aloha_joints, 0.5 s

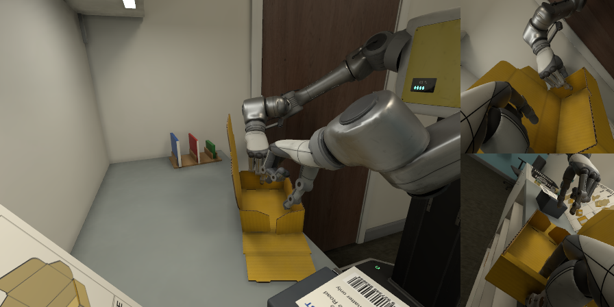R joints 35 47 -42 111 70 -59 -16, 600 -145 36, 4 8 -100, 36 93 9, 0, tips 17 39 134, 18 59 133, 7 49 67, -11 46 60. L joints 86 53 -115 95 25 19 47, 664 66 116, 19 -30 -93, -9 94 -32, 37, tips 13 -15 134, 16 -88 135, 7 -47 81, -11 -44 71. Torso joints 766. Base. Camera 892 441 343, -30 -90 -32, -95 32 -2
[1.504, 0.928, -2.016, 1.653, 0.432, 0.330, 0.813, 0.35, 0.013, -0.015, 0.134, 0.016, -0.088, 0.135, 0.007, -0.047, 0.081, -0.011, -0.044, 0.071, 0.613, 0.827, -0.732, 1.936, 1.219, -1.025, -0.282, 0.00, 0.017, 0.039, 0.134, 0.018, 0.059, 0.133, 0.007, 0.049, 0.067, -0.011, 0.046, 0.060, 0.766, 0.000, 0.000, 0.000]

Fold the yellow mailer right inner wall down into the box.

[1.562, 0.832, -2.084, 1.546, 0.276, 0.338, 0.672, 0.18, 0.015, -0.028, 0.134, 0.016, -0.076, 0.135, 0.007, -0.047, 0.081, -0.011, -0.044, 0.071, 0.612, 0.826, -0.732, 1.933, 1.221, -1.022, -0.286, 0.00, 0.016, 0.053, 0.130, 0.019, 0.048, 0.129, 0.007, 0.049, 0.068, -0.011, 0.046, 0.061, 0.765, 0.000, 0.000, 0.000]
